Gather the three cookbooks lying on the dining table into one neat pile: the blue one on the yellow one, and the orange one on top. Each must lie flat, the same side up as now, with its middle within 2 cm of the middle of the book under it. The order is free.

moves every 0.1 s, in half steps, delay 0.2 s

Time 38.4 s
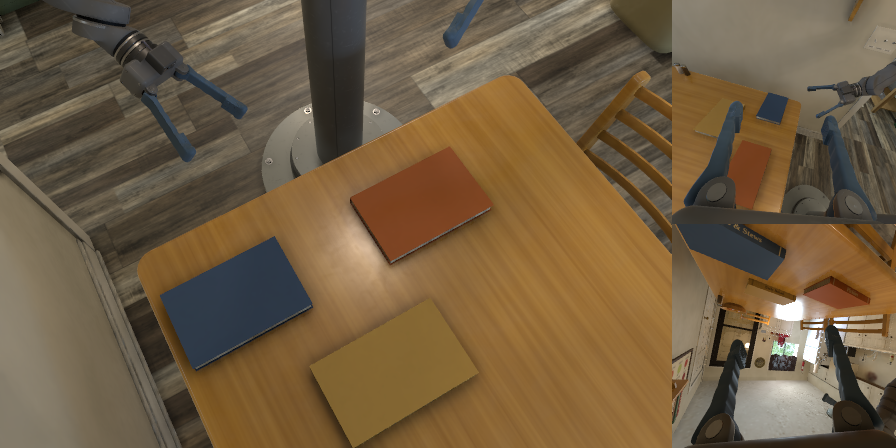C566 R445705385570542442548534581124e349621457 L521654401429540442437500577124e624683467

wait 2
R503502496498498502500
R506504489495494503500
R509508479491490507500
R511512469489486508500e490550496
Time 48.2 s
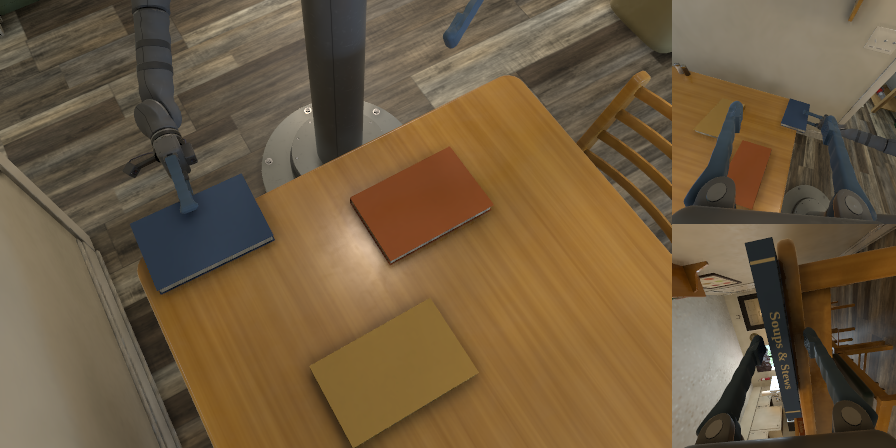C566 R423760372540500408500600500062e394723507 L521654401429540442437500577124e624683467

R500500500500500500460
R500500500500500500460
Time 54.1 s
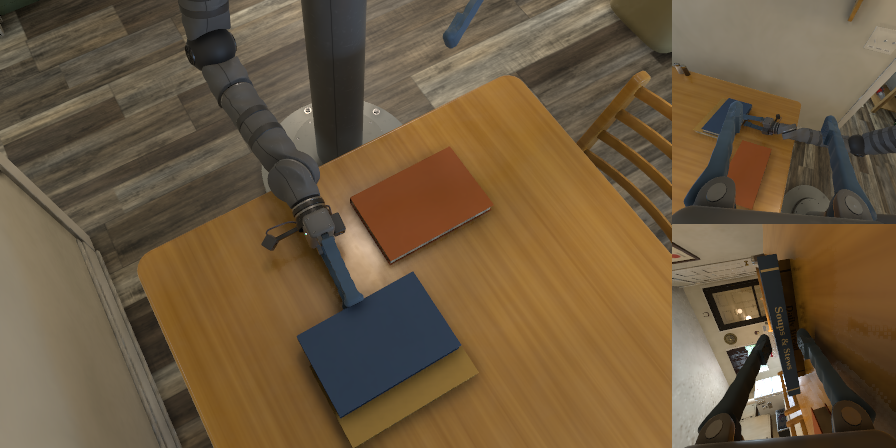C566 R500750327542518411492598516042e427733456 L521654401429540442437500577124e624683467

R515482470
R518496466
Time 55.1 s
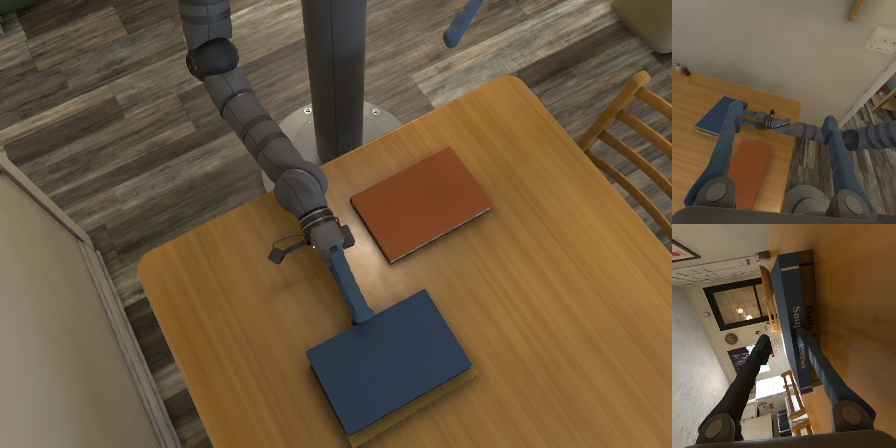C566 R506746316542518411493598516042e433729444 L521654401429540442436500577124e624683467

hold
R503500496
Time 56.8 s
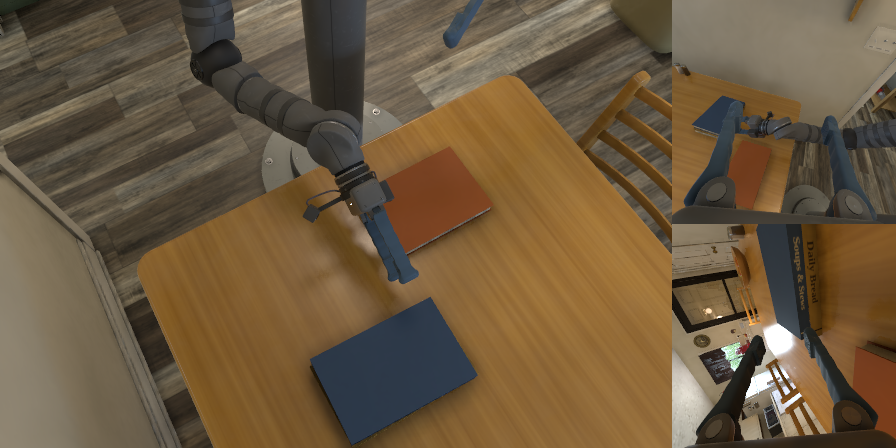C566 R526737335545546423480589541063e437727441 L521654401429540442437500577124e624683467

R580514556544488517500e586472469
R578516555544488517500e594468473
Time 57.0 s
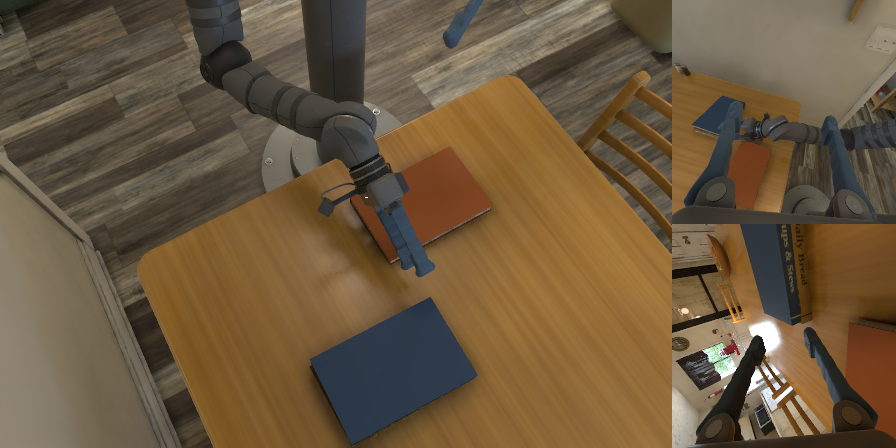C566 R532738340545557431475582551063e443725438 L521654401429540442436500577124e624683467

R578516555542488517500e597464475
R575522551540488515500e593460477
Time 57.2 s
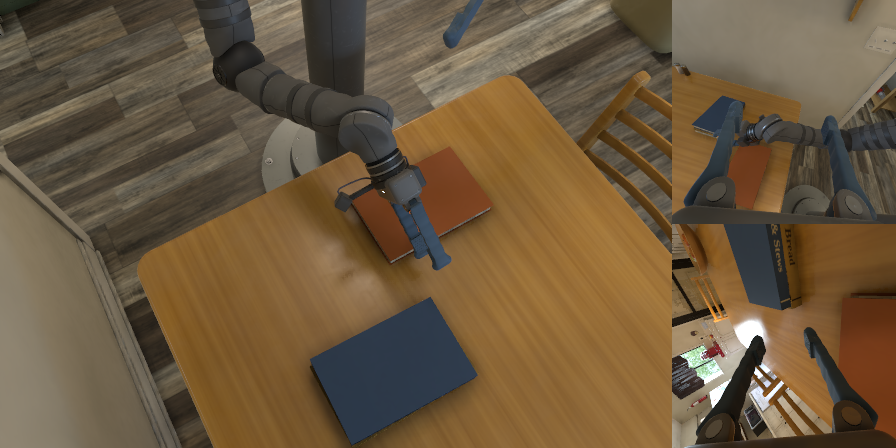C566 R539739345544567440469574560063e451723435 L521654401429540442436500577124e624683467

R562544528531492511500e568464479
R546564503519494507500
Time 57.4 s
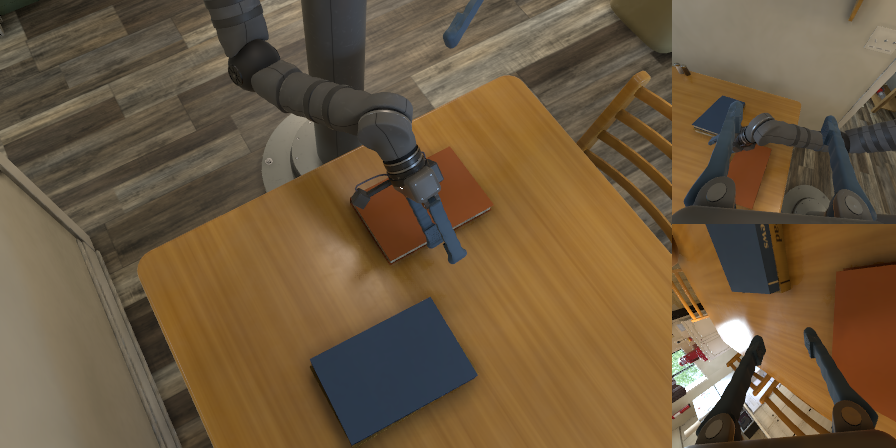C566 R546741349543575450464565567063e458720434 L521654401429540442436500577124e624683467

R526572490
R512562490
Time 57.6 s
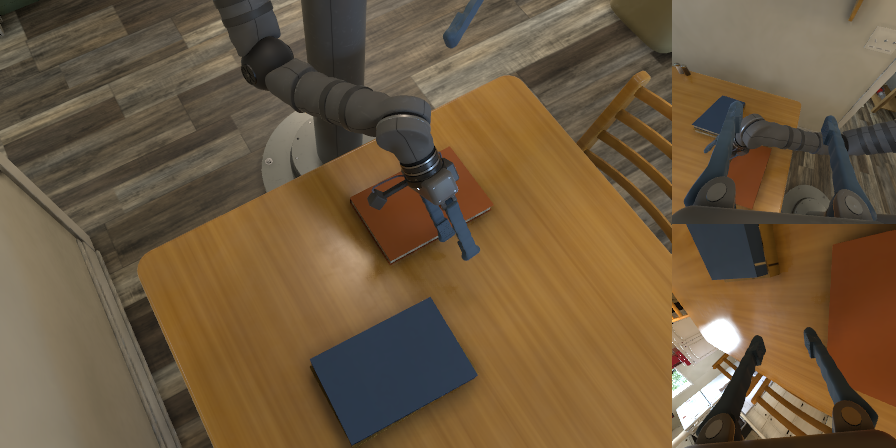C566 R549744350542579456461560570063e461718433 L521654401429540442436500577124e624683467

R505540497
R500520498500500500500
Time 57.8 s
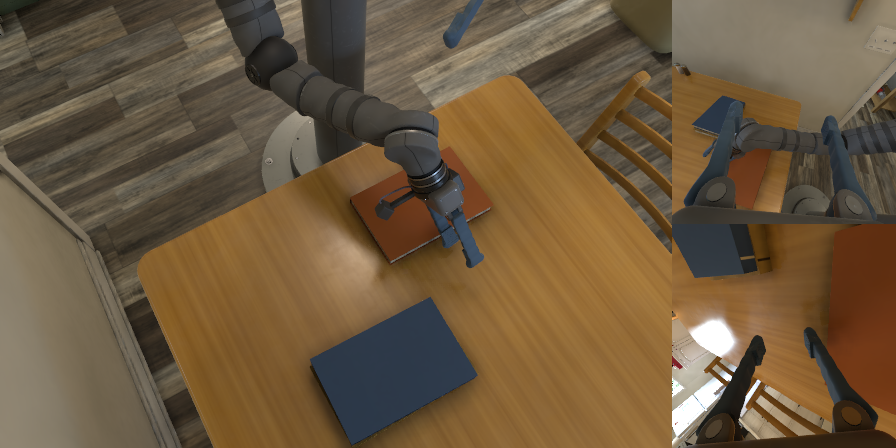C566 R552752349541581458460558571063e464716431 L521654401429540442436500577124e624683467

hold
hold
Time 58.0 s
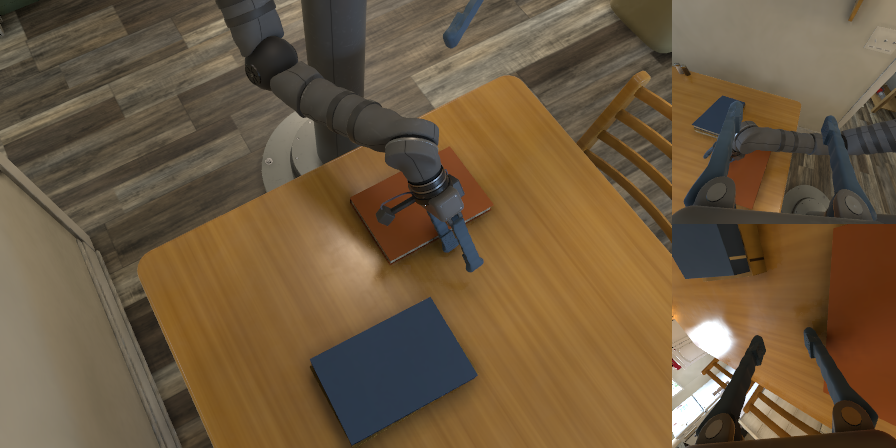C566 R552754349541581458460558571063e464717431 L521654401429540442437500577124e624683467

R500498500
hold
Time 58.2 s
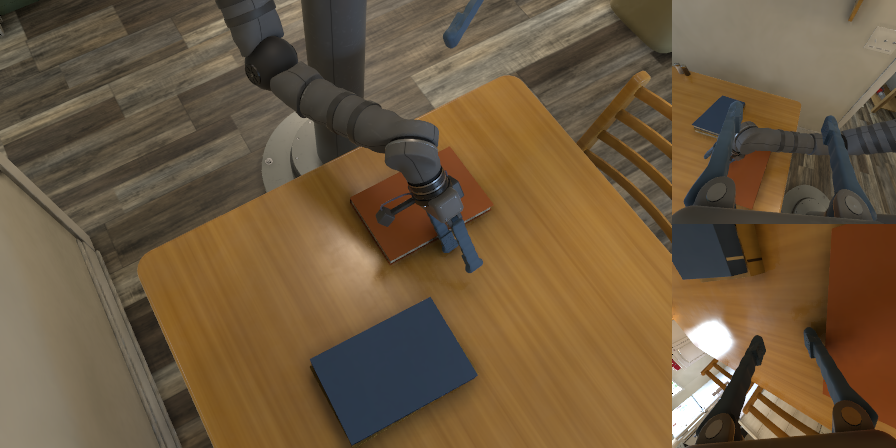C566 R552754349541581458460558571063e464717431 L521654401429540442437500577124e624683467

R494498509
R486500526
R472500550499498496500
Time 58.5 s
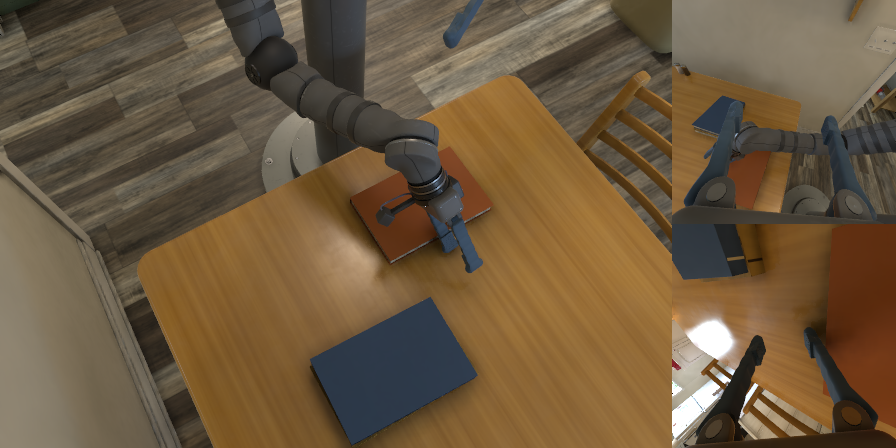C566 R552754349541581458460558571063e463717432 L521654401429540442437500577124e624683467

R459502574499496494500e442552557
R448502595499494492500e425560573
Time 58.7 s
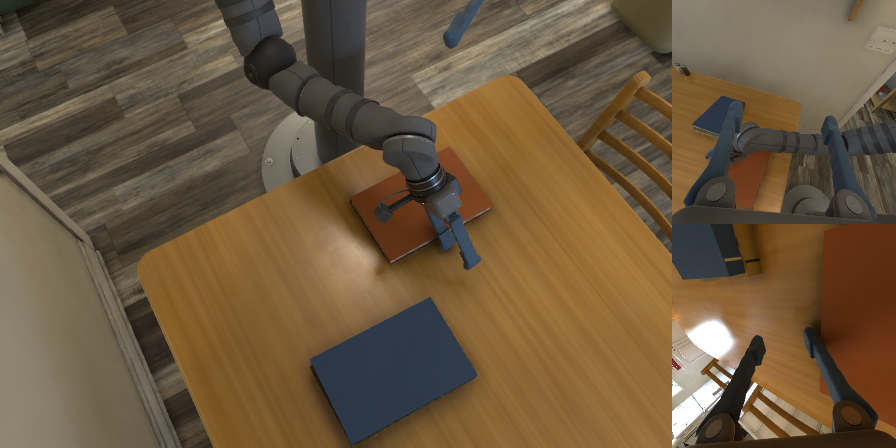C566 R550754353542580458460558571062e461719434 L521654401429540442437500577124e624683467

R442502608500492490500e417560584
R439504616500492488500e412556591
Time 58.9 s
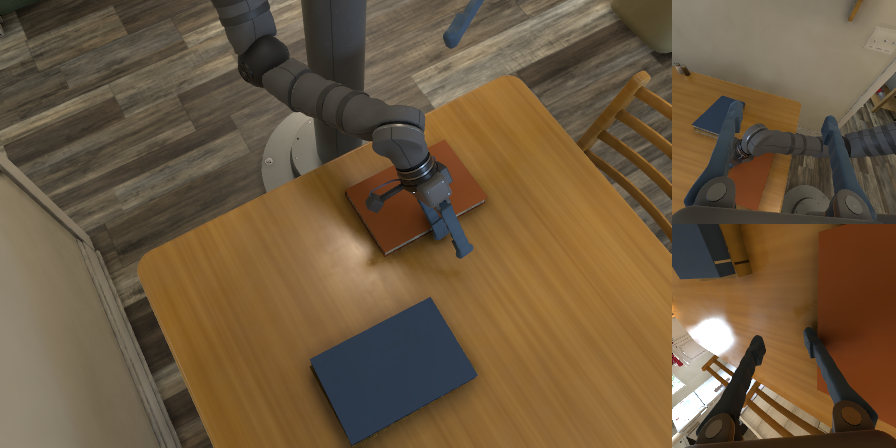C566 R546753360545579458460559570062e456724440 L521654401429540442437500577124e624683467

R437504615498492488500e408548594
R442502606498494489500e415536585
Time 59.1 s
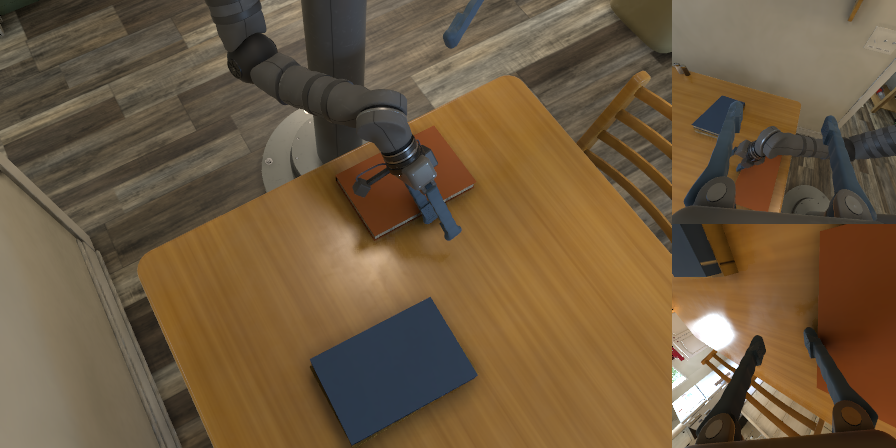C566 R542753367547578459461561569062e452727443 L521654401429539442437500577124e624683467

R451502589499494492500
R467502564
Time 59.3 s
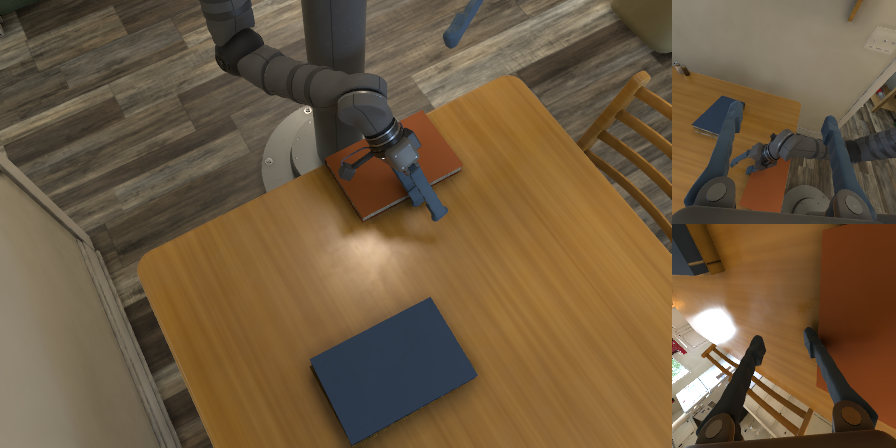C566 R536753378552575459462563568062e441733455 L521654401429539442437500577124e624683467

R482502536
hold
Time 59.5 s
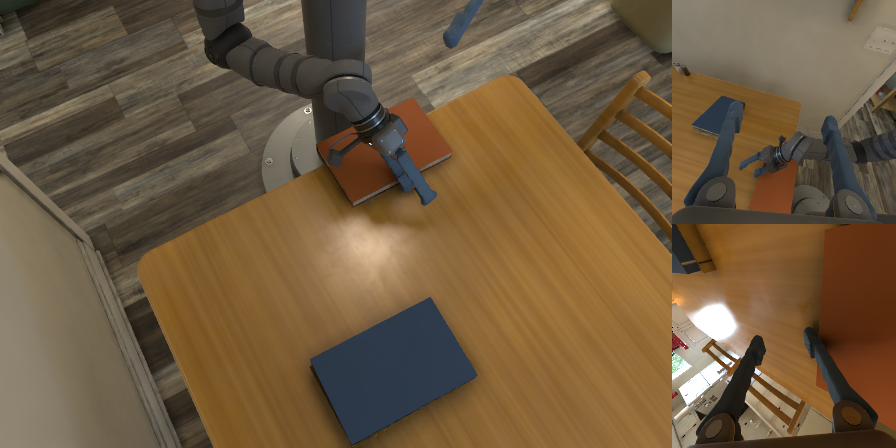C566 R533753383553574459462564567062e438734458 L521654401429539442437500577124e624683467

hold
hold
